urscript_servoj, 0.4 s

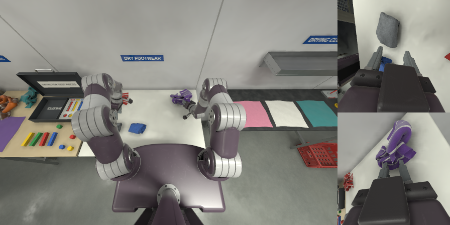R joints 1 50 41 90 161 56 -141, 546 -139 919, 78 25 -57, -11 -84 -52, 30. L joints 17 36 47 61 157 -56 -96, 404 374 969, -36 23 -90, 92 -4 -38, 60. Torso joints 831. Base. Head 0 60. Camera 10 1 1690, 50 0 -87, 0 -100 0
servoj([0.0238, 0.8765, 0.7109, 1.5727, 2.8098, 0.9827, -2.4560]) # right
rq_move(174) # right
servoj([0.3051, 0.6236, 0.8187, 1.0604, 2.7337, -0.9759, -1.6710]) # left
rq_move(91) # left
set_torso([0.831])
set_base([0.000, 0.000, 0.0000])
set_head([0.0003, 1.0477])

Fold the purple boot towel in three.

servoj([0.0193, 0.8426, 0.7521, 1.5475, 2.8143, 0.9636, -2.4480]) # right
servoj([0.3053, 0.6214, 0.7971, 1.0842, 2.7338, -0.9758, -1.6713]) # left
set_torso([0.827])
